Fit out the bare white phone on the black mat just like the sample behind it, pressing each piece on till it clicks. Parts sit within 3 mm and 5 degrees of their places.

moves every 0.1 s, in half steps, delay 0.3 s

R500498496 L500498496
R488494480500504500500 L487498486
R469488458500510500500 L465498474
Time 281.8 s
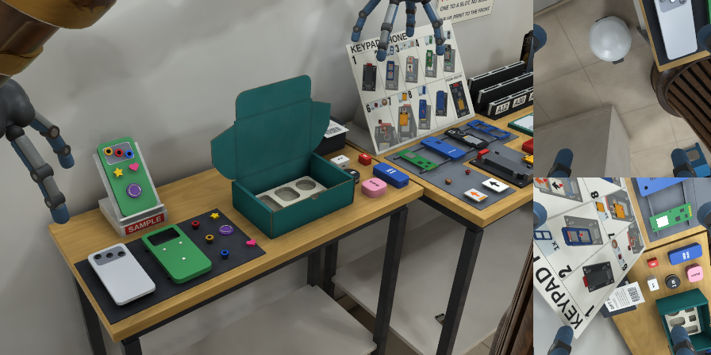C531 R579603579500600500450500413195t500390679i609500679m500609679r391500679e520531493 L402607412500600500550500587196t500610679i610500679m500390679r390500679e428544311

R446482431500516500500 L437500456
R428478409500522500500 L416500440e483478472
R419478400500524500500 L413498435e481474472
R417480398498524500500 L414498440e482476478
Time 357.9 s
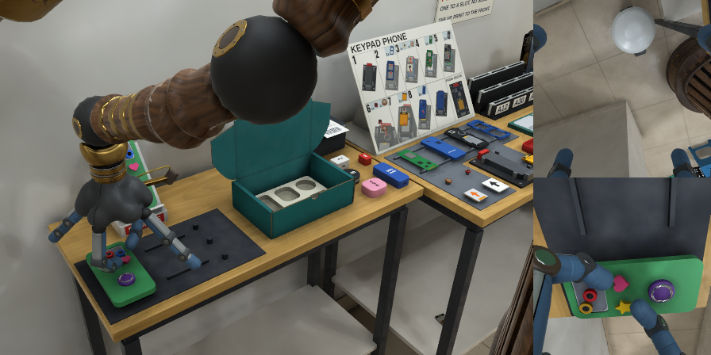C531 R430664443500600500474500403031t500475663i643500660m500526663r354500658e499547377 L373607391500600500550500587196t500610679i610500679m500390679r390500679e423538300

Rt500505500m500494500
Rt500505500m500494499
Rt500505500m500494499
Rt500499500m500494500
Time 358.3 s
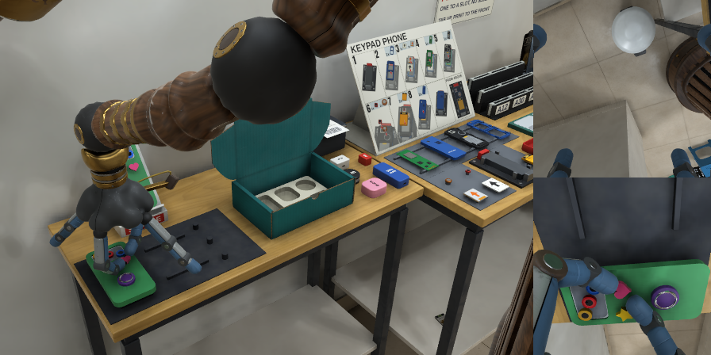C531 R430666443500600500474500403018t500481663i643500660m500519663r354500658e499548379 L373607392500600500550500587196t500610679i610500679m500390679r390500679e423538300

Rt500501499m500499499
Rt500503497i502500498m500497497r502500501
Rt500506497i498500502m500496496r506500505
Ri495500504r508500506
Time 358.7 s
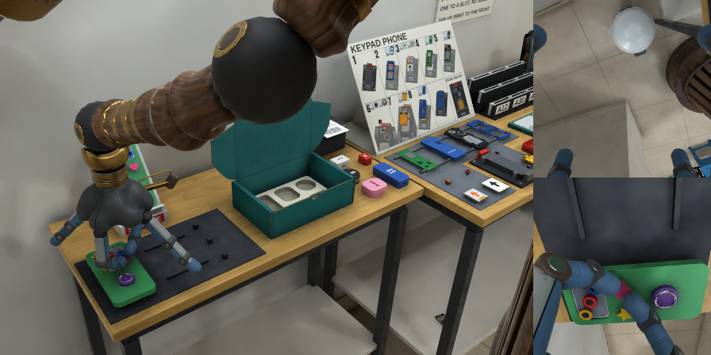C531 R430666443500600500474500403011t500483664i643500660m500514664r354500658e499548379 L373607392500600500550500587196t500610679i610500679m500390679r390500679e423538300

Ri493500505r508500506
R502492498t500504497i494500505r508500506
R502484498i493500505r508500505
R504482500500492500500i493500505m499495496r508500505
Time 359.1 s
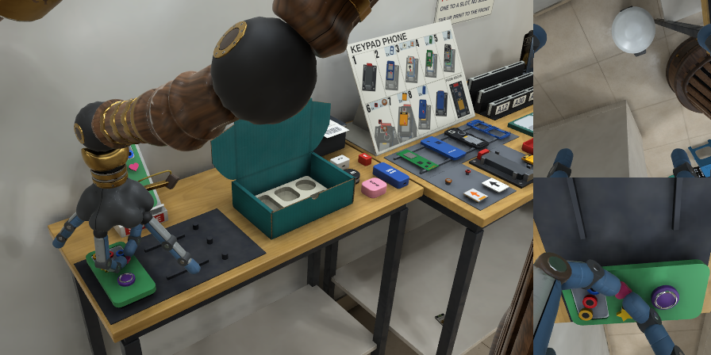C531 R430666443500600500474500403011t500484663i639500664m500515663r361500663e499548379 L373607392500600500550500587196t500610679i610500679m500390679r390500679e423538300

R504484500500486500500i496500503r508500505
R504490500500484500500i497500502r506500504
R504498498500486500500i499500500r506500504e505508511
Ri501500499r506500503
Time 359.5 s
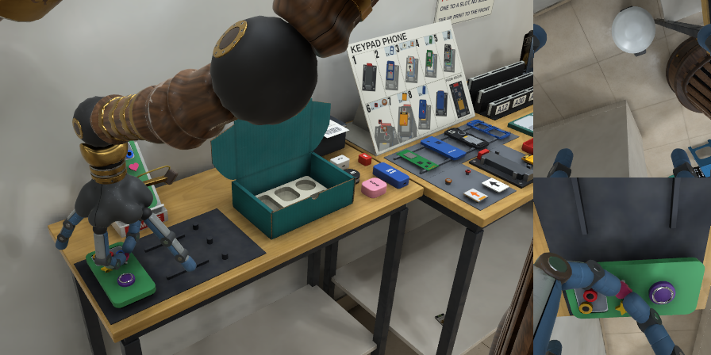C531 R430663443500600500478500402011t500484663i631500670m500515663r370500669e499548378 L373607391500600500550500587196t500610679i610500679m500390679r390500679e423538300

R504500500500498500500i499500500
Ri496500502m499494496
hold
Rt500504498i495500503
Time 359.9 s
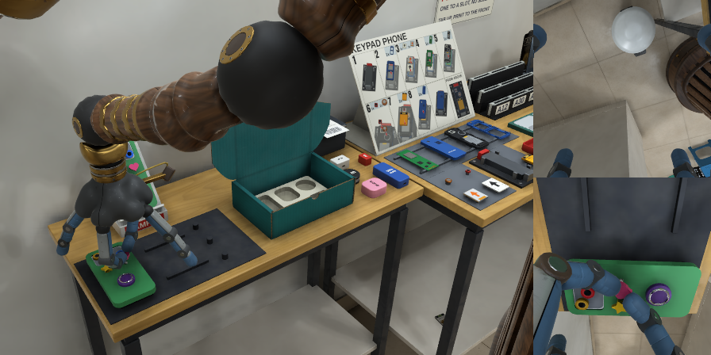C531 R431663443500600500486500401011t500484663i630500670m500515663r378500674e501549378 L373607392500600500550500587196t500610679i610500679m500390679r390500679e423537300

hold
hold
R502502502500502500500
R502508504
R502510504
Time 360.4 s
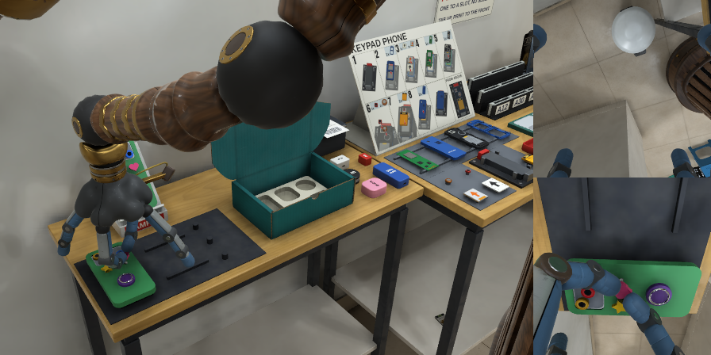C531 R431663443500600500486500401011t500484664i624500674m500515663r379500674e501549378 L373607391500600500550500587196t500610679i610500679m500390679r390500679e423537300

R504510502
R504508500
R504506500
hold
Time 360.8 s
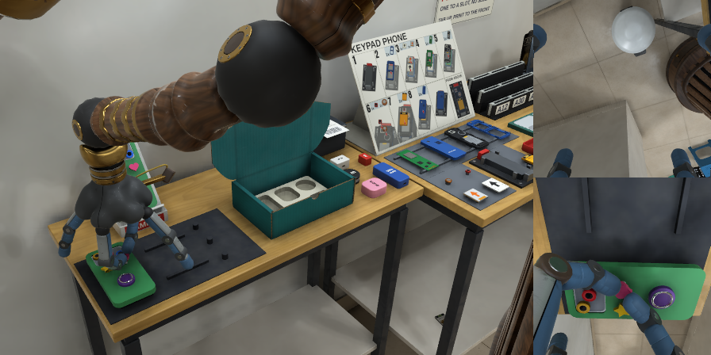C531 R430664443500600500485500401011t500484664i623500674m500515663r379500674e500549379 L373607392500600500550500587196t500610679i610500679m500390679r390500679e423537300

hold
hold
Rt500502499m500497498
Rt500500501m500499500
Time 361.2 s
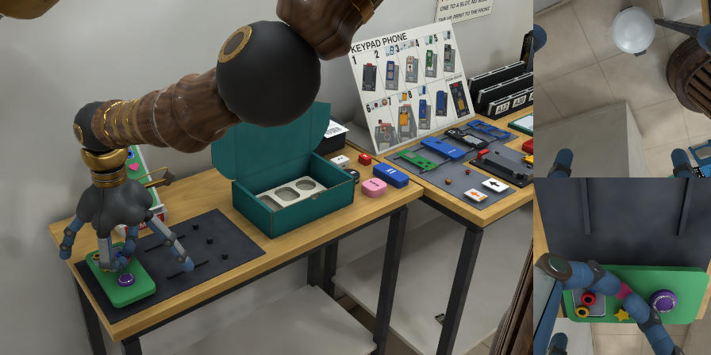C531 R430666443500600500485500401011t500484664i623500674m500515663r379500674e500549380 L373607392500600500550500587196t500610679i610500679m500390679r390500679e423537300

R502498500t500499500m500501500
Rt500498500m500502500
R504496500t500497500m500503500
R504492500t500494500i509500495m500506500r491500495
R502488498t500493499i515500490m500508500r486500492
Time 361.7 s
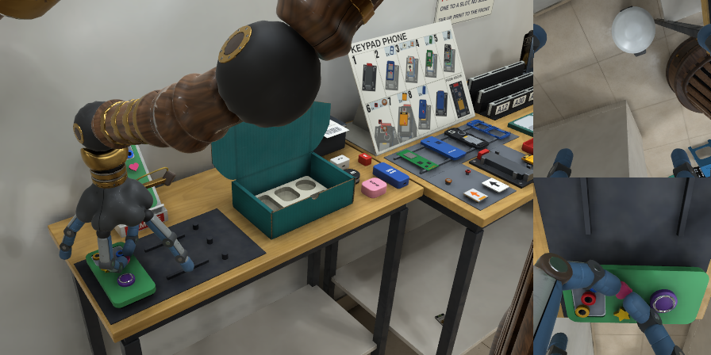C531 R430666443500600500485500401011t500484664i623500674m501515663r379500674e500549380 L373607392500600500550500587196t500610679i610500679m500390679r390500679e423537300

R504486498i517500488r485500491
Ri512500491r487500491
Ri509500492r489500492
Ri506500495r491500493
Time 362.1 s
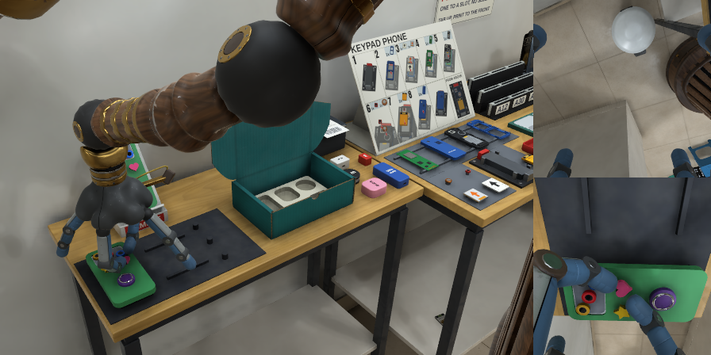C531 R430665443500600500485500401023t500478663i630500670m501521663r372500670e500549379 L373607392500600500550500587196t500610679i610500679m500390679r390500679e423537300

R502498502
R502498500
R499498488494502501500
R499498476488502503500r499500499
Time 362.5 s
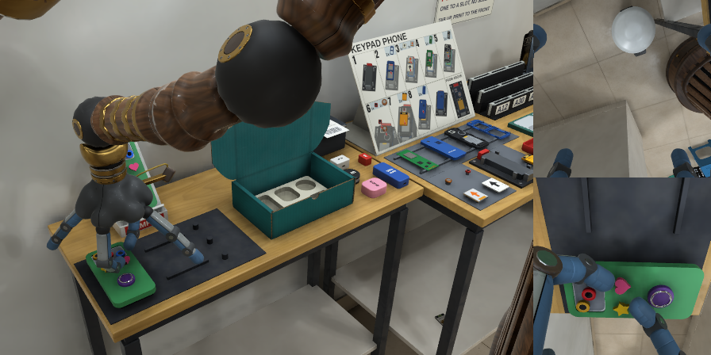C531 R430664443500600500485500401029t500476663i644500659m501524663r357500660e500549378 L373607392500600500550500587196t500610679i610500679m500390679r390500679e423537300

R497498471486500502500
R499500476488500503500
R500504486492500501500
R502510496
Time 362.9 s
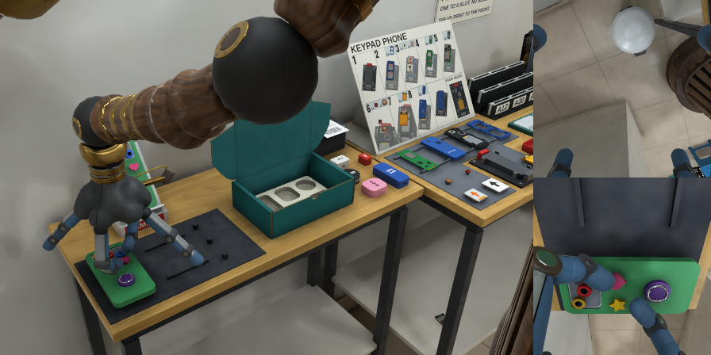C531 R430664440499600496484496401029t500476663i646500658m501524663r355500658e499548378 L373607392500600500550500587196t500610679i610500679m500390679r390500679e423537300

R504516500
R504522500
R504526498t500498503
R502528496
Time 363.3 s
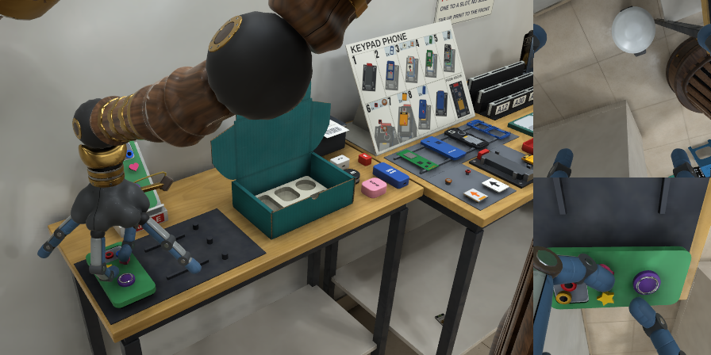C531 R429665436499599490485490402029t500476662i646500658m501524663r354500658e498547380 L373607392500600500550500587196t500610679i610500679m500390679r390500679e423537300

R503526494t500495508
Rt500493509
R503524492t500492511m500500501
Rt500490512
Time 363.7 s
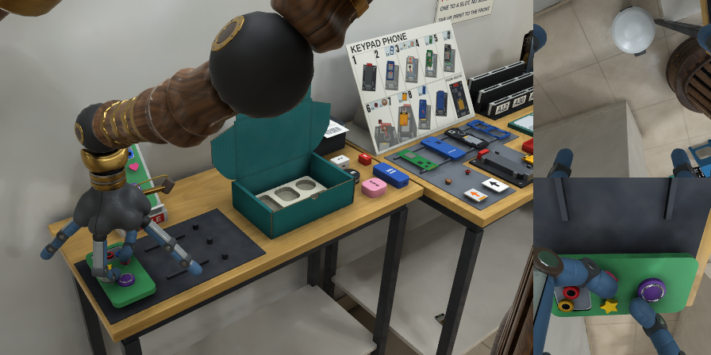C531 R429667438499600491484491402024t500481656i646500658m500524662r354500658e498548382 L373607392500600500550500587196t500610679i610500679m500390679r390500679e423537300

R503520492t500483514m500506501
R503506492t500475515m500513502
R503490492t500466520m499521511e500500498
R504484498t500458523m500516514
